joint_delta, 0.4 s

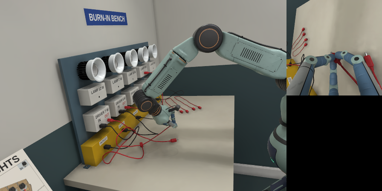R joints -16 45 81 -37 81 -32, 468 1 868, -27 -66 -70, 27 64 -72, 5, tips 0 -6 143, 11 4 145, -12 4 145. Torso joints 229. Base. Camera 180 926 1298, 41 -87 -27, -91 -39 -13

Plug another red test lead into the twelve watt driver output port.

R501444593496470522510t500511494i468489476m531490478 B500500500
